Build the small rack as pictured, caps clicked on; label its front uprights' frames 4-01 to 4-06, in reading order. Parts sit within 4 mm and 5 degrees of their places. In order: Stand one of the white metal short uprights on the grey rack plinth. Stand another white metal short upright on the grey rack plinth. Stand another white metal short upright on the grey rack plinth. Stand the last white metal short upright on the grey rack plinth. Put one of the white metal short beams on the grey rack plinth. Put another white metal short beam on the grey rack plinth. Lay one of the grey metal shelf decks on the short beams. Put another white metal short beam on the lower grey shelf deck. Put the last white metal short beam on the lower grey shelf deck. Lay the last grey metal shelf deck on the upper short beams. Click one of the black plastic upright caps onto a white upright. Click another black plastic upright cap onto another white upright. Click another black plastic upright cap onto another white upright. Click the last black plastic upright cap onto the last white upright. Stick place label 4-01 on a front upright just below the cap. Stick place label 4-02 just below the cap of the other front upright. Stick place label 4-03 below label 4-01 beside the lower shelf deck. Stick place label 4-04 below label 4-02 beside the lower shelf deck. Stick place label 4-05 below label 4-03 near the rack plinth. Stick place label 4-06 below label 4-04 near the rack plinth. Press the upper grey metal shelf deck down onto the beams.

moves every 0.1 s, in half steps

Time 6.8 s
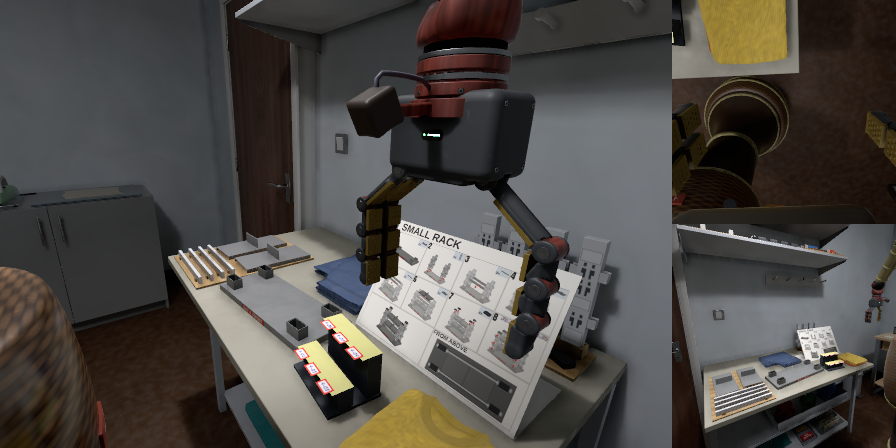C517 R524539318500600500560500420132e445401310

R496496501
B502500500
B506499500
R498498501 B512497500
B518495500
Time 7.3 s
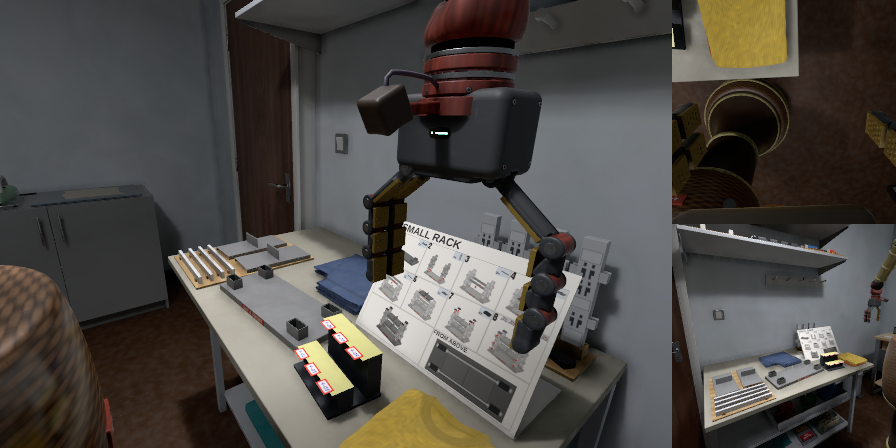C517 R526539319500600500560500420132e448402311

B524494500
B529494500
B532493500
B535492499
B537492499
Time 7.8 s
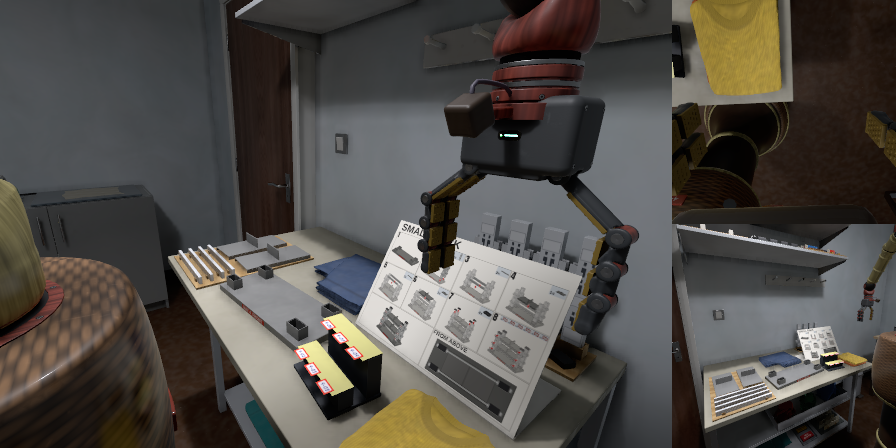C517 R543540326500600500560500420132e463402317

B538492500
B539491500
B538491500
B535492500
B532493500
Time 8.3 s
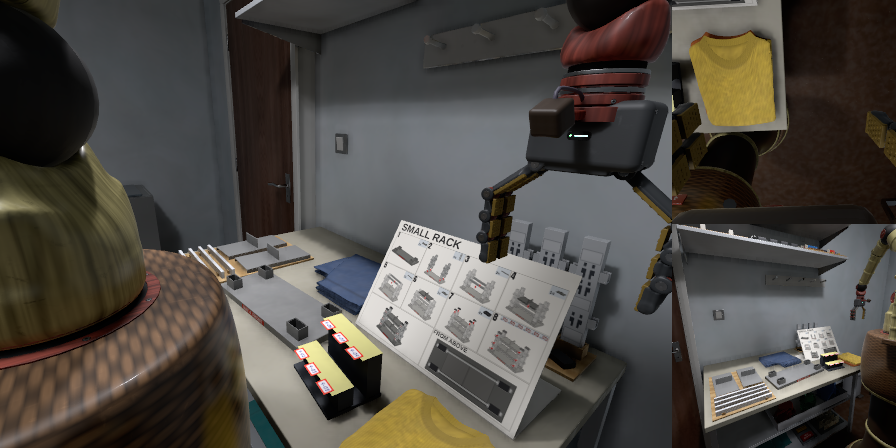C517 R562540334500600500560500420132e481401325

B528494500
B523495500
B518496500
B512497500
B506498500
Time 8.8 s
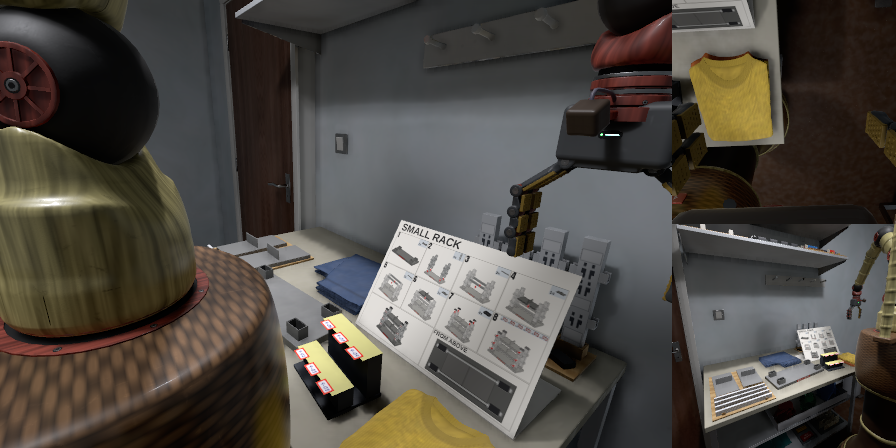C517 R571540338500600500560500420132e492401330

hold
hold
hold
hold
hold
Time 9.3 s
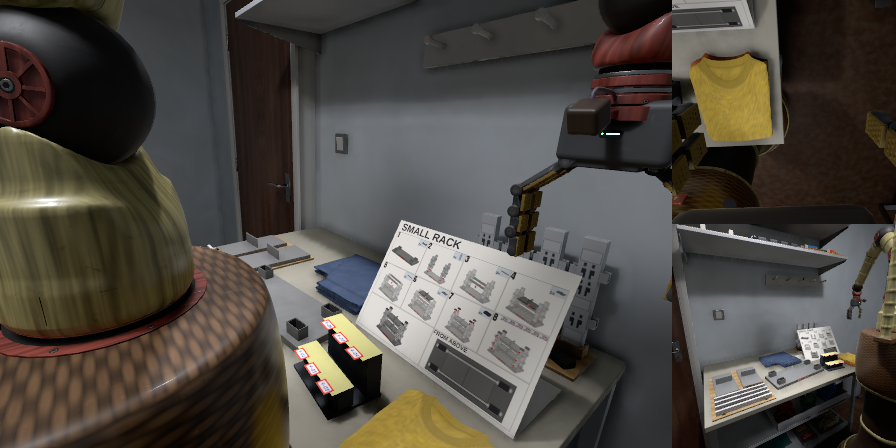C517 R571539338500600500560500420132e493401330

R509500535500500500460
R518500570500500500460
R525500591501500497460
R528500598
R529500600503500497460
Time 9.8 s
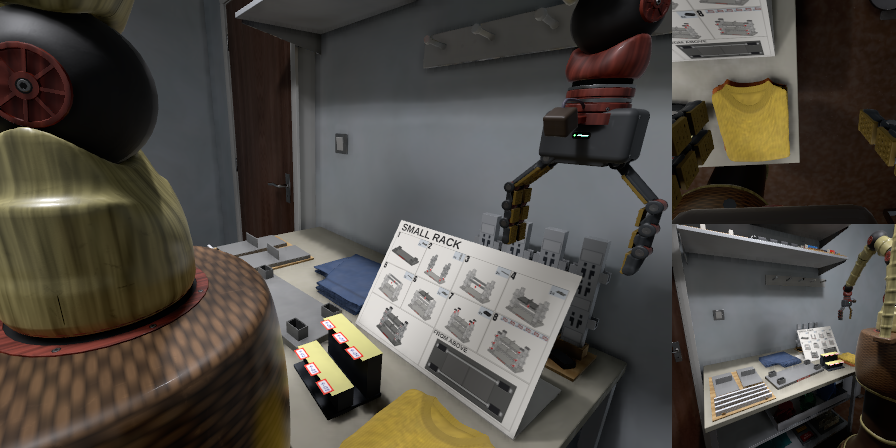C517 R578540359501600500559500420119e498404337

R530500598503500497460
R530498598505500496460
R530498598505500496460
R530496598
R528496598503500497500
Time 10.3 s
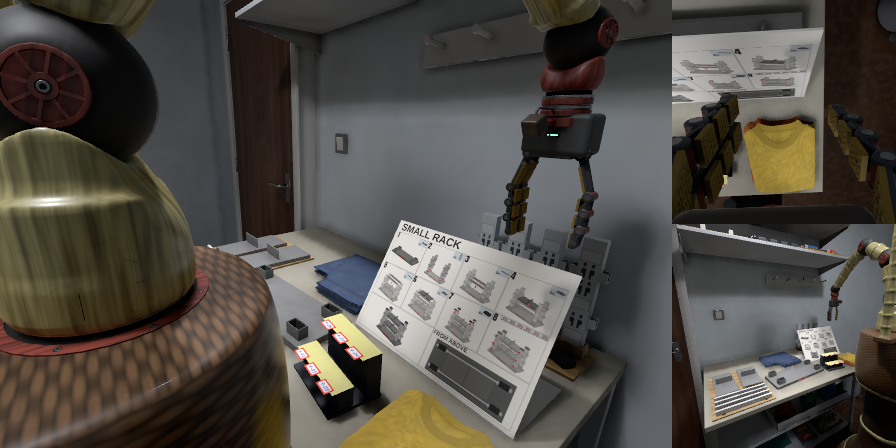C517 R587541386503600501559500419074e505410349

R529494600
R531492600505500496500
R528492598505500496500
R527490597
R527490597503500497500
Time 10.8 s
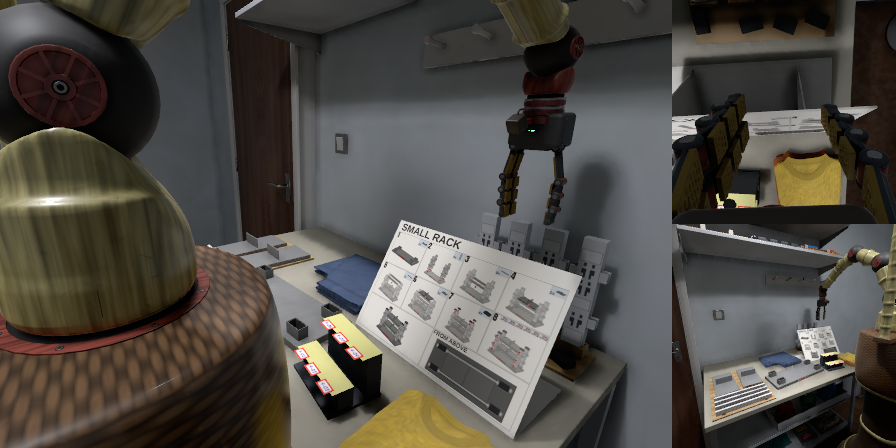C517 R595539414505600503559500419066e511418363

R530490598
R528494598505500496500
R525496597504500494500
R523498598504500494500
R522502599505500496500
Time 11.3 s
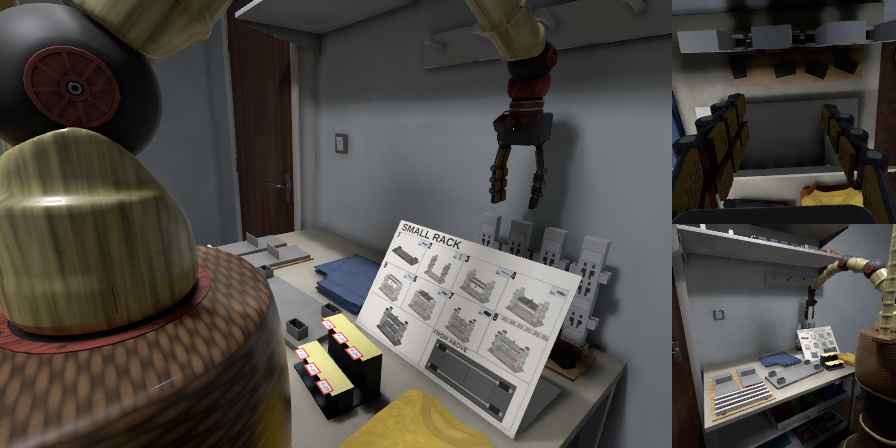C517 R602539442508600505559500419066e517431377

R521510597505500496500
R520520593504500494500
R514532574504500494500
R509540548
R504526518
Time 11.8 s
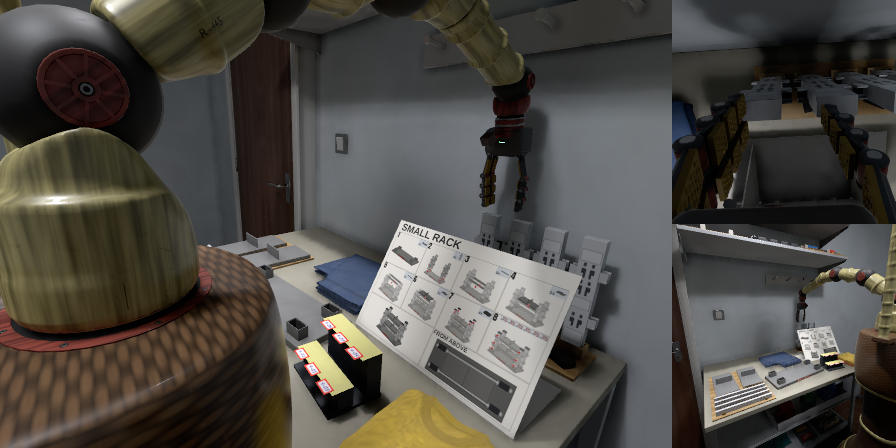C517 R606547463510599507559499419066e522448390

R502506499
R499494492
hold
hold
hold
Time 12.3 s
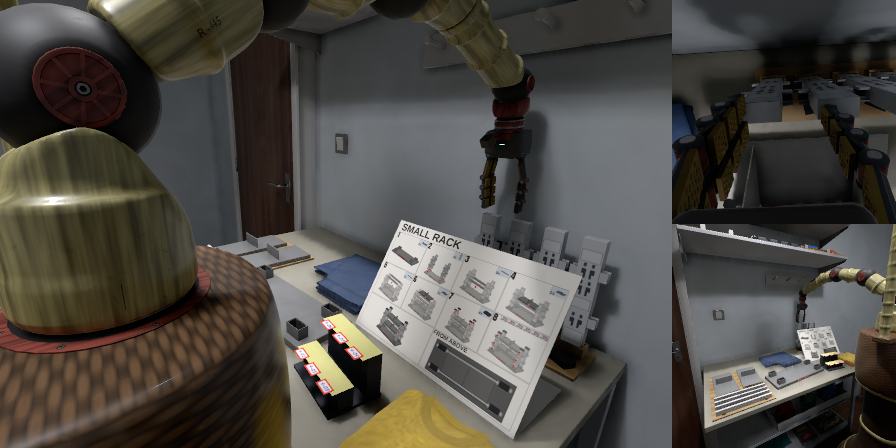C517 R606548462511599508559500419066e522449390

hold
hold
hold
R489510506502500499500
R481526518502498499500
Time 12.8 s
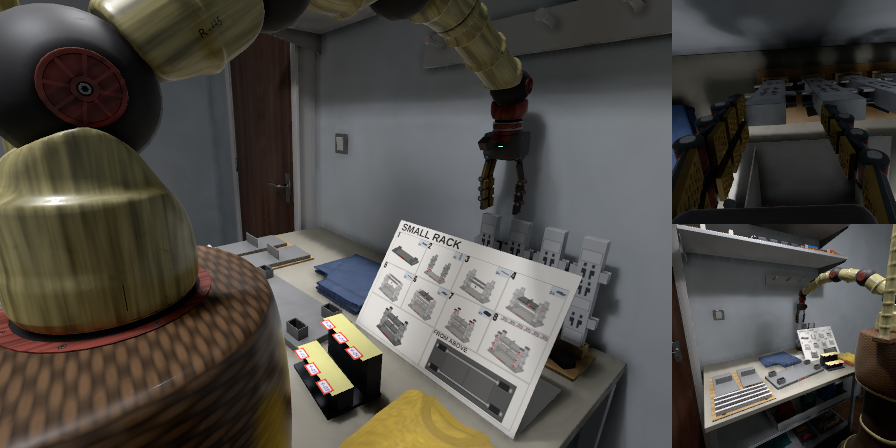C517 R605550464511599508559500419066e522449390

R481536518
R488534513
R493536505
R497534497
R498518494
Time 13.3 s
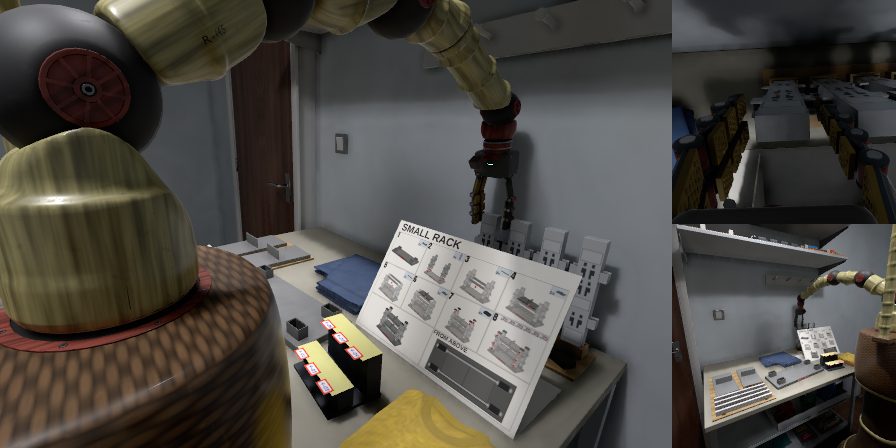C517 R603560467511599508559500420066e522454393

hold
hold
R497496497500500500464
hold
hold
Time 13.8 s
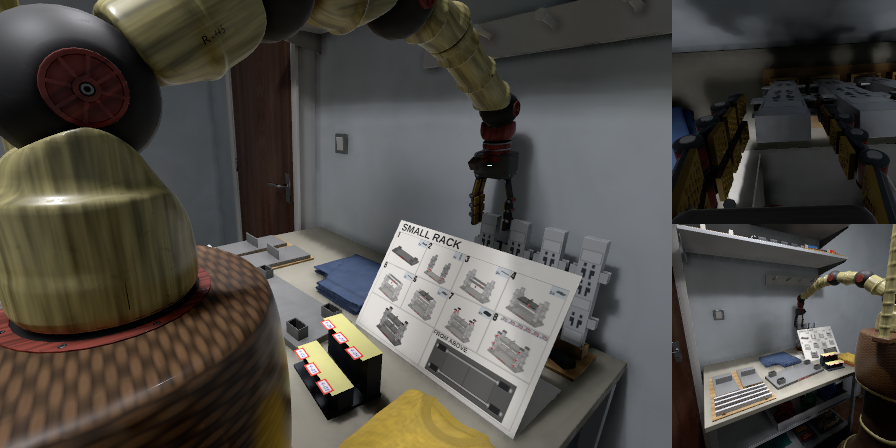C517 R603560467511599508559500420066e522455394

hold
hold
hold
hold
hold
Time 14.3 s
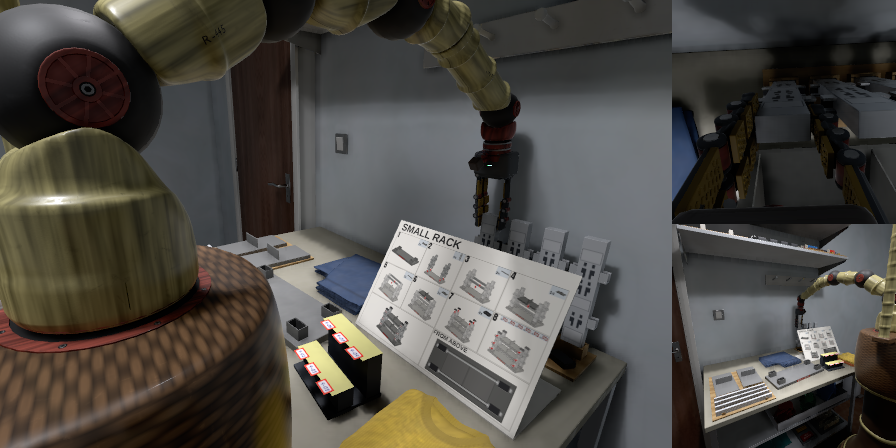C517 R603560467511599508559500420042e522455393

hold
hold
R499492496
R498466494
R497436497500498500500
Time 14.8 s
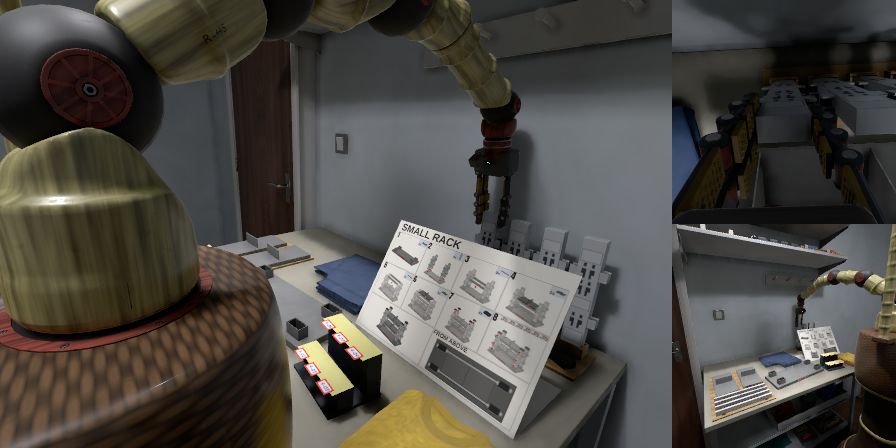C517 R603557467511599508560500420041e521453393

R489416500
R473418502
R445434514
R417458524500498500500
R400482529
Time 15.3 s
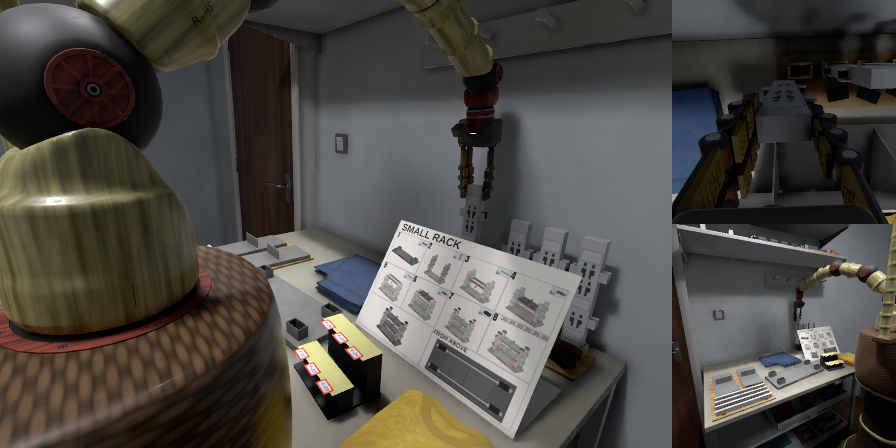C517 R589541471512599508561500421041e513440392

R398488529
R398492529501498502500
R400492529
R401490526501498502500
R398488525
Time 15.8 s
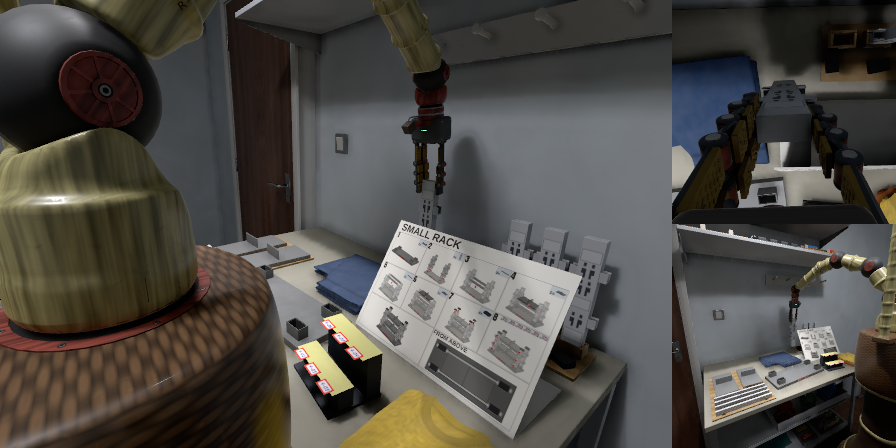C517 R562540480511599509562500421041e498429394

R396488526500498500500
R396490526
R399488527501498502500
R398488523499496503500
R399486522
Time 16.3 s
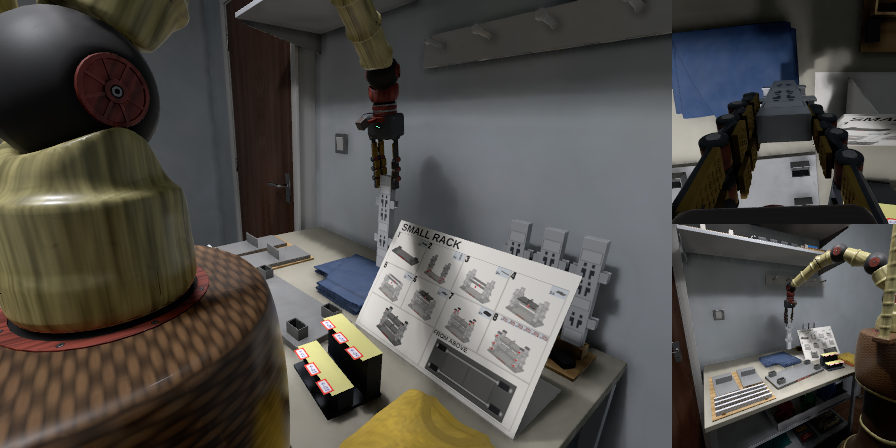C517 R533538487511599508564499423041e484423396

R399484522501498502500
R397486521
R396488519501498502500
R396492519500498500500
R397492521500498500500
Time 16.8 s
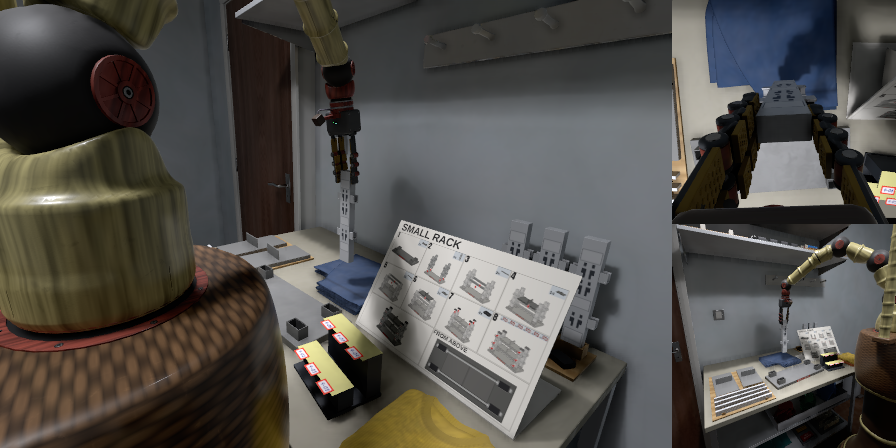C517 R505537494511599509565499424041e470419398

R396494519
R396494519501498502500
R396496519
R396496517501498502500
R397498517
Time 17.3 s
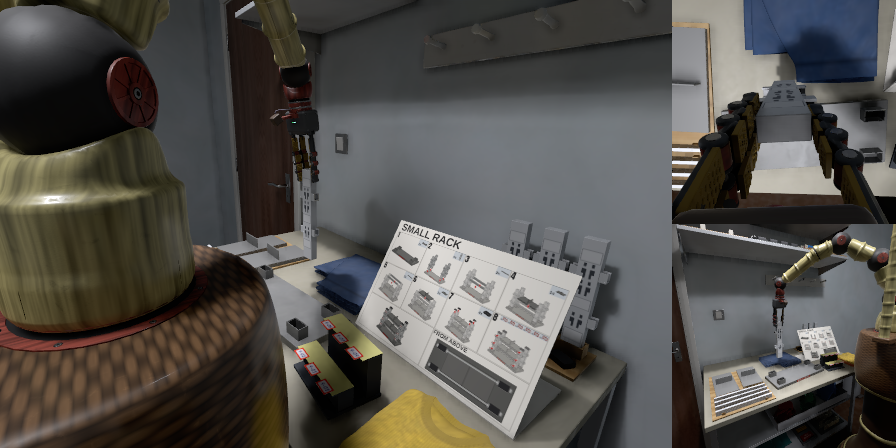C517 R477537500511599509566500425041e458419400

R397500517
R396500517500498500500
R396500517
R399502516501498502500
R407508513
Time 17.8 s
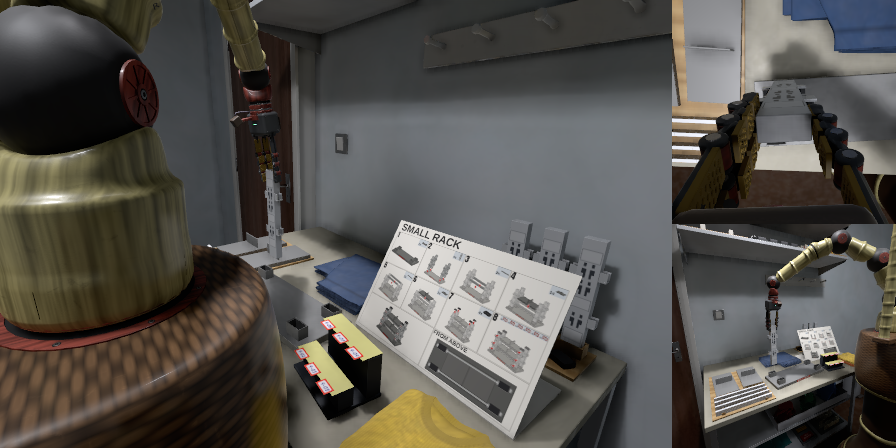C517 R449539506511599509567499426041e445421404

R429524509
R455536504
R481524501
R497504497
R500492496502498499500
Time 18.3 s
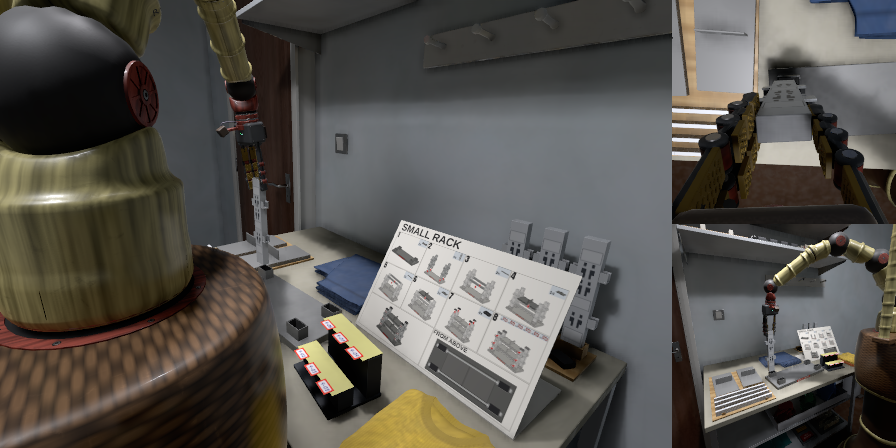C517 R441545507510599509567500426041e440425408

hold
R499494496
hold
hold
hold
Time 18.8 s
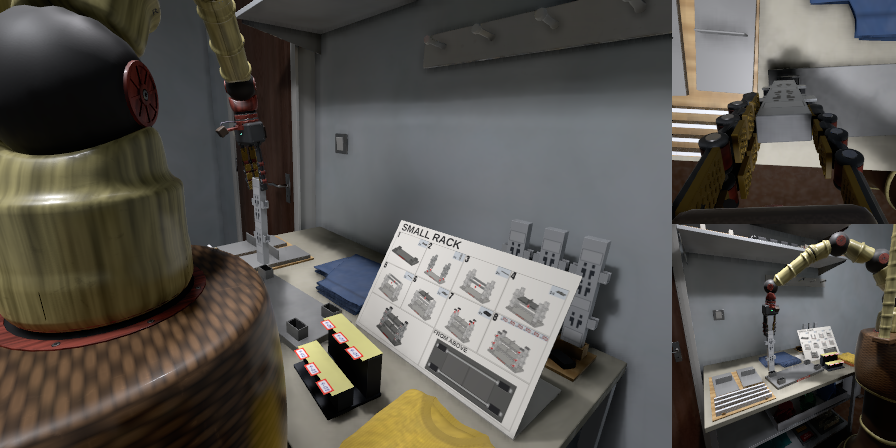C517 R440545507511599509568500426041e440425408

R500492496
hold
hold
hold
hold
R504504494
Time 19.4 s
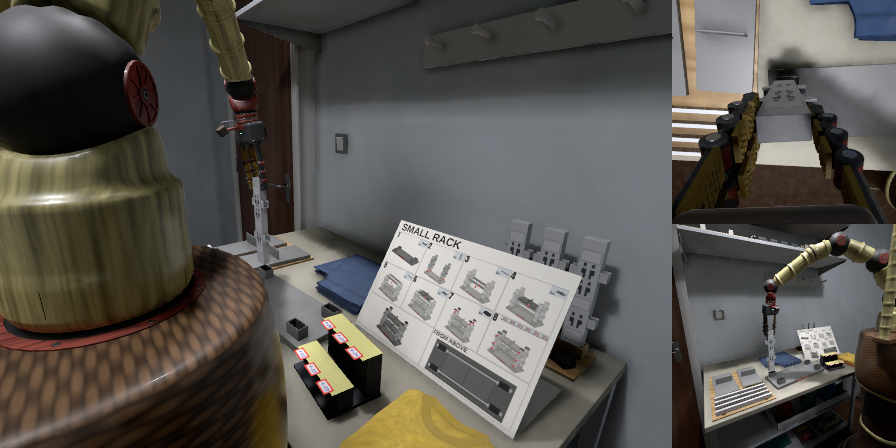C517 R441545507511599509568500426041e440425408

R509514490
R507516489
R502512493
R500516496
R500524496
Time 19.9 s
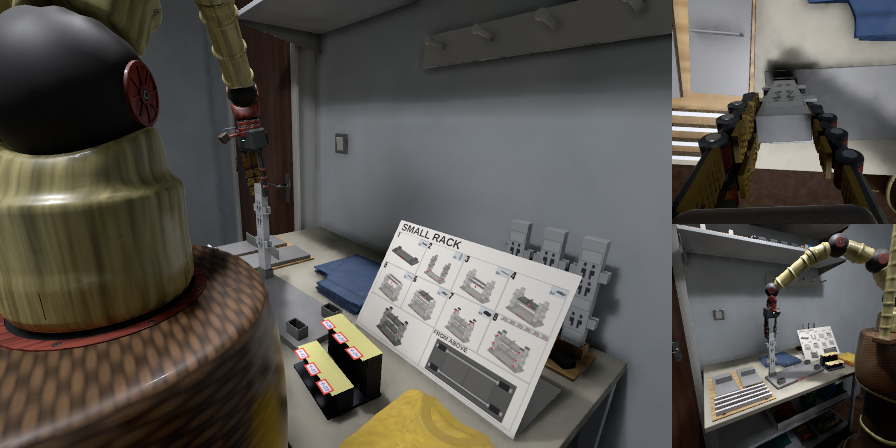C517 R442550506511599509568500426041e441427409

R499530496
R499530496
R499516496
R500500496
hold
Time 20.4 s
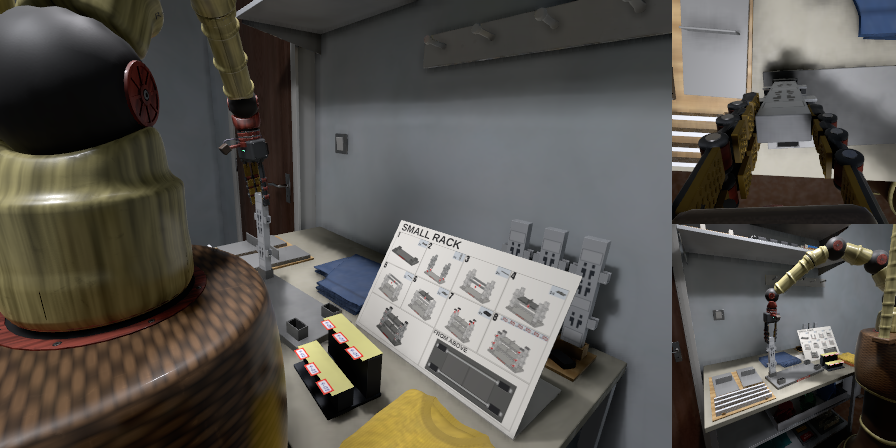C517 R442557506511599509568500426041e440430411

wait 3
R499494496
hold
hold
R499494496500500500525
hold
hold
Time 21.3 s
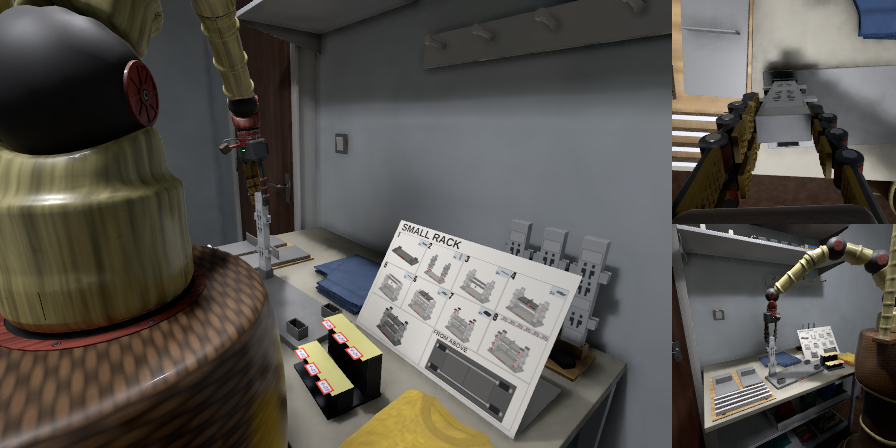C517 R442557506511599509568500426041e440430411

hold
hold
hold
hold
hold
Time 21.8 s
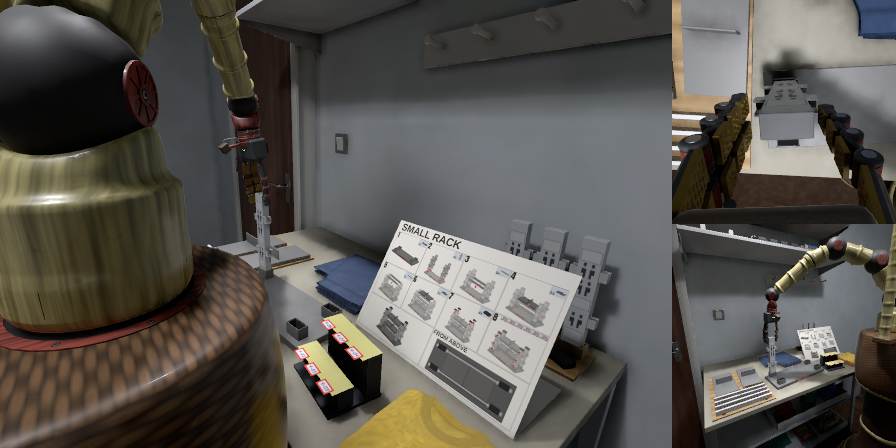C517 R442556506511599509568500426065e440430411

hold
hold
R500492496
R500466496
R504436494
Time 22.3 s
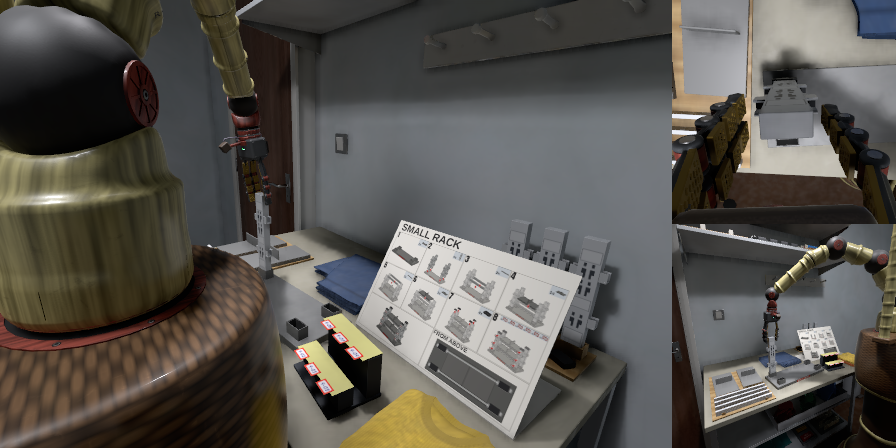C517 R442554506511599509568500426066e441429410

R524422489
R550430479500502500500
R579452473
R599472468
R606486465498502501500
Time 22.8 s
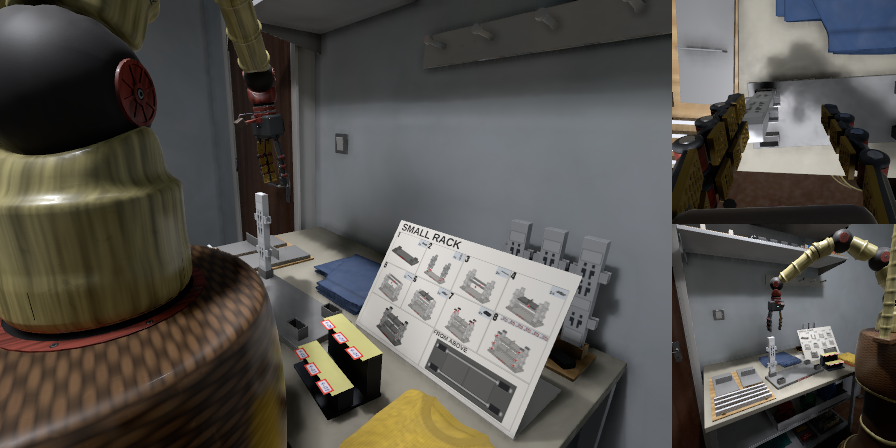C517 R458539501510599510567500426066e448419402

R605488466
R602488464499502498500
R602488464499502498500
R604488464
R606490463499502498500
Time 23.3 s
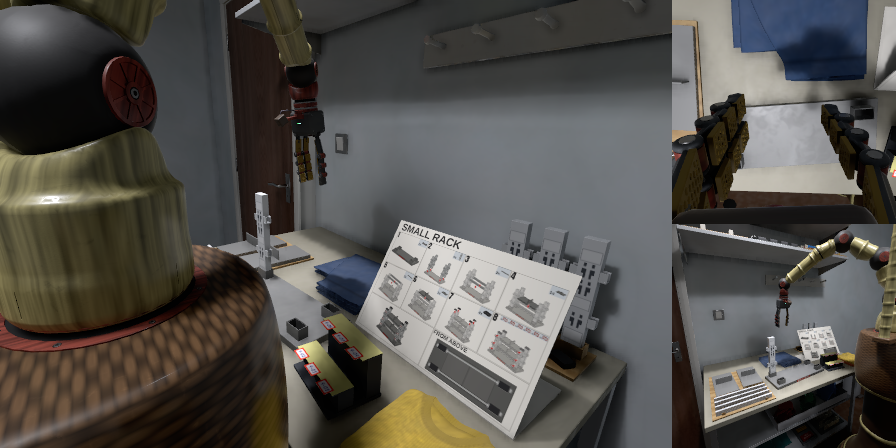C517 R487537492510599509566500425066e461416396

R606492463499504498500
R604492464
R604492464
R603492462502502499500
R603494462
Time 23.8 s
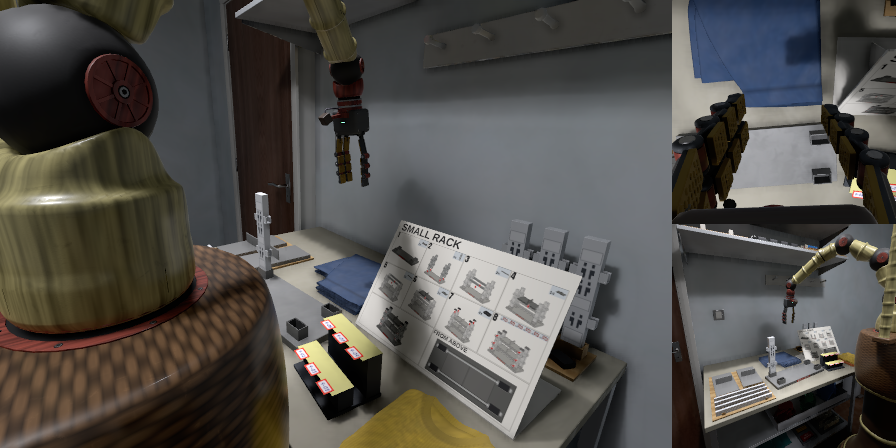C517 R516536483510599509564501423066e473415392

R605494461499502498500
R606496463
R604496464
R604496464
R603496462501502497500
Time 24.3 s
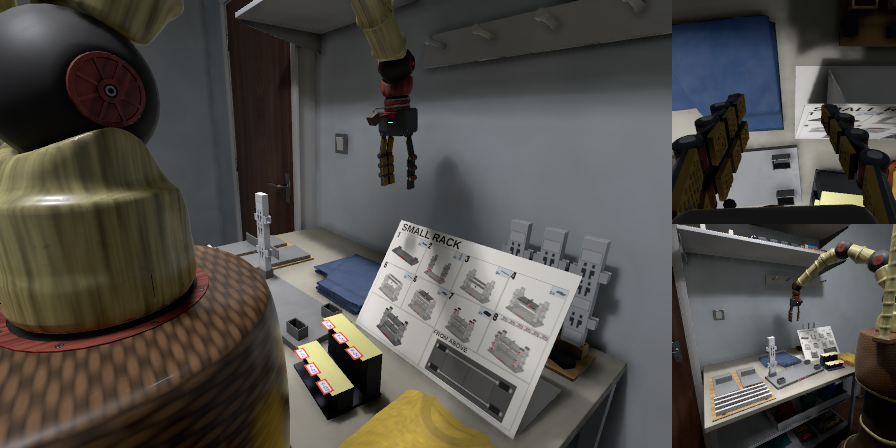C517 R545536474510599508564500423066e487419389

R603498462
R603498462499502498500
R605500461
R605502461500502500500
R603502462
